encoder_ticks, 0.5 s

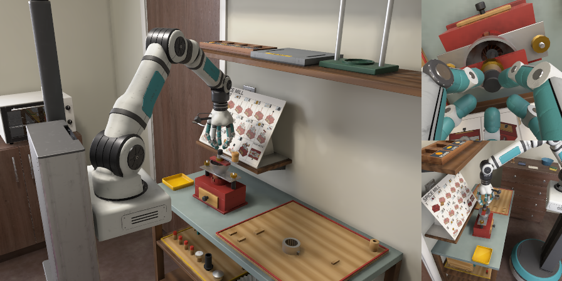R joints -32 37 85 0 58 4, 575 327 264, 0 0 -100, 88 48 0, 35, tips 0 -26 147, 24 -8 146, 14 20 146, -14 20 146, -24 -8 146. Torso joints 811. Camera -193 -948 818, 46 82 -34, 87 -49 0
1679,2468,3013,2046,2710,2089,35,0,-26,147,24,-8,146,14,20,146,-14,20,146,-24,-8,146,811

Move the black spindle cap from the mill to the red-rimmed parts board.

1679,2493,3023,2046,2675,2089,38,0,-27,147,26,-9,147,15,22,147,-15,22,147,-26,-9,147,811
